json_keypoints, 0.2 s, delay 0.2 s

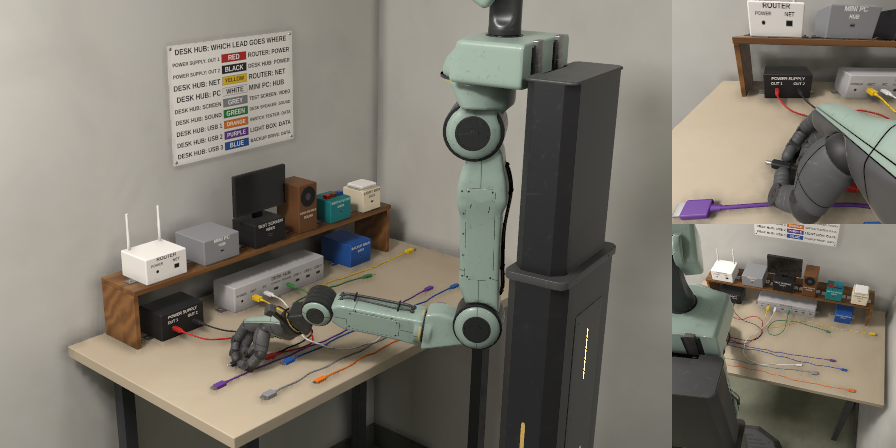R 555 192 779, 29 48 -83, 90 -44 6, 3, tips 23 39 128, 24 71 131, 8 53 89, -13 48 80. Base. Camera -765 1601 1760, 56 -76 -32, -81 -59 0
{"arm": {"points": [519.7, 134.7, 878.4, 544.3, 197.4, 778.4, 565.3, 187.1, 779.9], "thumb": [23.4, 39.3, 128.4], "index": [24.0, 70.9, 131.3], "middle": [8.0, 52.8, 89.4], "ring": [-13.3, 48.1, 79.8]}, "base": [0.0, 0.0, 0.000]}

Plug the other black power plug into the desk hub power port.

{"arm": {"points": [520.1, 134.7, 872.7, 546.6, 196.4, 772.7, 564.6, 187.6, 774.1], "thumb": [22.5, 43.3, 126.9], "index": [25.1, 63.3, 128.6], "middle": [8.0, 52.5, 88.9], "ring": [-13.2, 48.6, 79.4]}}
